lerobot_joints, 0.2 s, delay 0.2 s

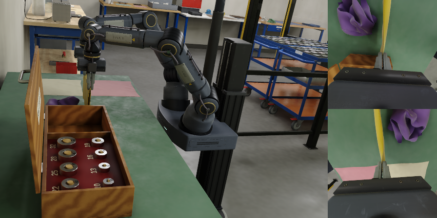R joints -27 43 -12 59 -11 86 -71, 559 -85 147, 0 0 -100, 100 0 0, 2. L joints -10 40 16 61 -29 88 -64, 559 117 147, 0 0 -100, -100 0 0, 2. Torso joints 425. Base. Camera 716 1479 616, -32 -87 -37, -95 29 12
{"right_j1.pos": -27.3, "right_j2.pos": 42.5, "right_j3.pos": -12.1, "right_j4.pos": 59.0, "right_j5.pos": -11.0, "right_j6.pos": 85.6, "right_j7.pos": -70.5, "right_grip.pos": 2, "left_j1.pos": -10.2, "left_j2.pos": 40.4, "left_j3.pos": 15.6, "left_j4.pos": 61.1, "left_j5.pos": -28.6, "left_j6.pos": 88.2, "left_j7.pos": -64.2, "left_grip.pos": 2, "t1.pos": 424.6, "forward.pos": 0.0, "left.pos": 0.0, "turn_left.pos": 0.0}

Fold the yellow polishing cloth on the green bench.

{"right_j1.pos": -28.8, "right_j2.pos": 38.2, "right_j3.pos": -12.4, "right_j4.pos": 68.7, "right_j5.pos": -12.2, "right_j6.pos": 78.0, "right_j7.pos": -68.6, "right_grip.pos": 0, "left_j1.pos": -9.3, "left_j2.pos": 36.3, "left_j3.pos": 15.7, "left_j4.pos": 70.3, "left_j5.pos": -28.9, "left_j6.pos": 81.4, "left_j7.pos": -62.0, "left_grip.pos": 0, "t1.pos": 424.6, "forward.pos": 0.0, "left.pos": -0.1, "turn_left.pos": 0.0}
